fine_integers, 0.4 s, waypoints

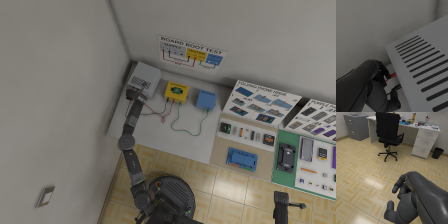R 504 -517 102, 24 -44 -86, -87 -49 1, 10, tips 17 29 106, 18 65 108, 7 44 74, -10 41 66, -22 39 60. L 525 758 51, 25 8 -97, 28 -96 0, 16, tips 17 -27 106, 17 -72 108, 7 -44 74, -10 -41 65, -22 -40 59. Base. Camera 286 246 1416, 20 16 -97, 63 -78 0
50404,-51675,10238,24147,-14155,6452,981,1732,2943,10618,1773,6492,10770,669,4356,7399,-1002,4056,6573,-2169,3866,5959,52461,75824,5132,-30449,-4292,-3988,1634,1735,-2658,10620,1654,-7189,10821,652,-4394,7373,-1009,-4060,6529,-2202,-3995,5857,0,0,0

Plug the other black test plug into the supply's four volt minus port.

50371,-51729,10210,24256,-14242,6402,995,1742,2902,10595,1735,6543,10751,669,4360,7413,-1008,4058,6585,-2147,3867,5964,47803,74423,9969,-29822,-4159,-6442,2844,1527,-1687,10722,1571,-7768,10814,651,-4409,7331,-1013,-4047,6491,-2099,-3893,5969,2,-9,-7
